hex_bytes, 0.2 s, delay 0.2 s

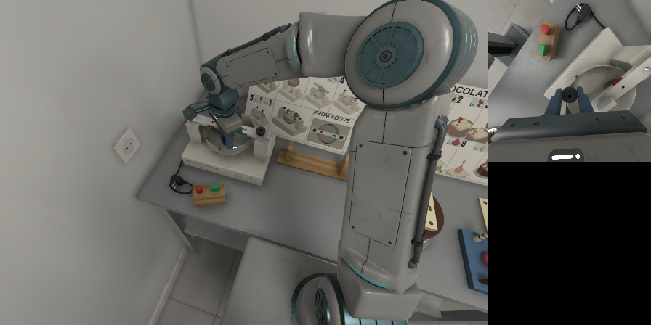R -52 529 441, 0 100 0, -51 0 86, 28. Base. Camera 719, 0 83 56, 100 0 0

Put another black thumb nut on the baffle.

7A69EA78580680141AFFF800800800
